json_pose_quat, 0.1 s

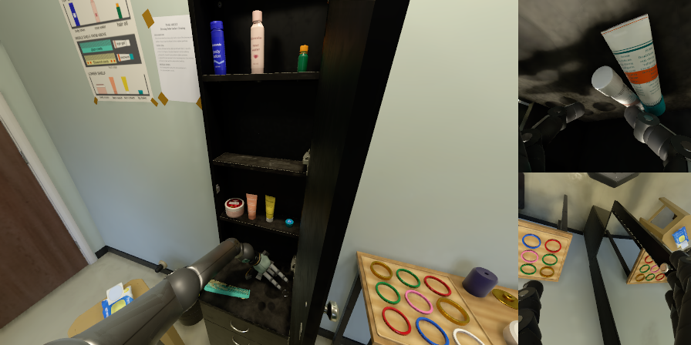R 279 -242 656, 21 31 -93, -44 87 20, 126, tips 0 -75 145, 23 74 147, 0 74 147, -23 74 147. L 729 143 28, 42 -43 -80, 67 74 -5, 41, tips 0 30 145, 23 -99 132, 0 -28 147, -23 -103 129. Base. Head 17 25. Camera 142 26 846, 86 27 -43, 30 -95 0
{"right": {"position": [0.279, -0.242, 0.656], "rotation": [0.140, -0.212, 0.958, 0.133], "gripper": 0.126, "thumb": [0.000, -0.075, 0.145], "index": [0.023, 0.074, 0.147], "middle": [0.000, 0.074, 0.147], "ring": [-0.023, 0.074, 0.147]}, "left": {"position": [0.729, 0.143, 0.028], "rotation": [0.286, 0.333, 0.888, -0.134], "gripper": 0.041, "thumb": [0.000, 0.030, 0.145], "index": [0.023, -0.099, 0.132], "middle": [0.000, -0.028, 0.147], "ring": [-0.023, -0.103, 0.129]}, "base": [0.000, 0.000, 0.000], "head": [0.302, 0.437]}

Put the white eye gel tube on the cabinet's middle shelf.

{"right": {"position": [0.279, -0.243, 0.656]}, "left": {"position": [0.730, 0.143, 0.026], "index": [0.023, -0.102, 0.130]}}
